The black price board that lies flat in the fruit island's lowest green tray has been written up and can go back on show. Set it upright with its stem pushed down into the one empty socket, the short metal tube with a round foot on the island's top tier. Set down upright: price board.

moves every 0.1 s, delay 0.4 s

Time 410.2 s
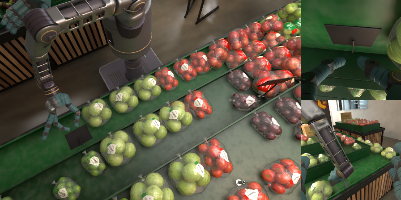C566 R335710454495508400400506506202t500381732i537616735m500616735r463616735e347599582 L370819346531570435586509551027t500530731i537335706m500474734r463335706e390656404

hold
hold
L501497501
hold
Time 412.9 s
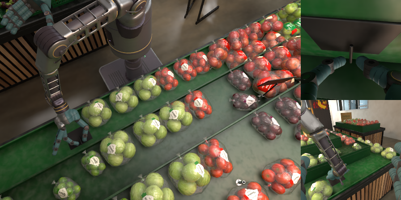C566 R335710454495508400400506506202t500381732i537616735m500616735r463616735e347599582 L382834326532571437585508551024t500527731i537336707m500475734r463336707e396670394

L501504501
L501498501
Lt500501501
hold
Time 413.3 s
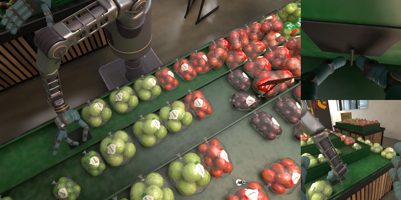C566 R335710454495508400400506506202t500381732i537616735m500616735r463616735e347599582 L381836325531570436585509552024t500527731i537336707m500475734r463336707e395672394

hold
hold
hold
L501500501
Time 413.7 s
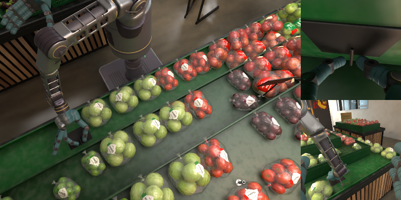C566 R335710454495508400400506506202t500381732i537616735m500616735r463616735e347599582 L381836325531570436585509551024t500528732i537336707m500475734r463336707e395672395

Lt500497500m500503500
Lt500495500m500505500
L500500500t500495500
Lt500495500m500505500
L500500500t500495500m500505500
Lt500495500m500505500
Lt500495500m500505500
